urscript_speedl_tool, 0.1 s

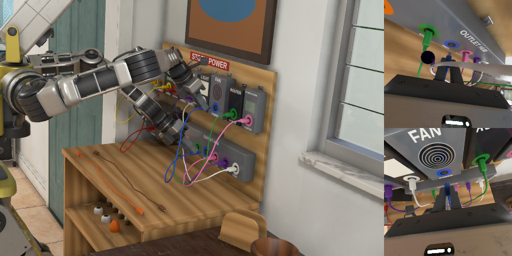R 66 392 1693, 55 77 33, 51 0 -86, 12. L 44 564 1729, 74 67 0, 45 -50 -74, 12. Base. Camera 665, 2 27 96, 100 -7 0

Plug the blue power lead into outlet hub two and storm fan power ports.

speedl(in_tool([0.036, -0.004, 0.032, 0.00, 0.00, 0.00]), a=5) # right
rq_move(255) # right
speedl(in_tool([0.035, 0.007, 0.033, 0.00, 0.00, 0.00]), a=5) # left
rq_move(255) # left
set_base([0.000, 0.000, 0.00])
